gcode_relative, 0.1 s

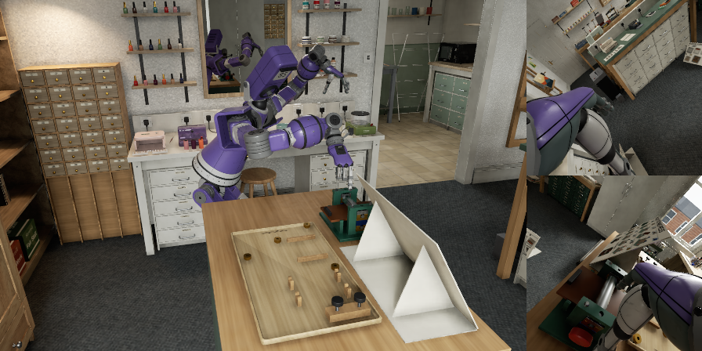R 546 -365 1009, 1 0 -100, 50 -87 1, 70, tips 15 -12 123, 15 102 125, 7 43 74, -10 40 66. L 403 381 1205, 0 0 -100, -94 -34 0, 96, tips 15 12 123, 21 -106 124, 4 -106 125, -13 -107 122. Base. Camera 679 -1718 1580, -29 88 -37, 95 30 -2

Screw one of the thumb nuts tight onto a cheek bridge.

T1 G91 G1 X-12.5 Y-16.7 Z-0.1 A0.0 B0.0 C0.8 S54.5
T1 M100 (thumb) 0.0 2.7 -0.8
T1 M100 (index) 0.0 -3.9 -0.7
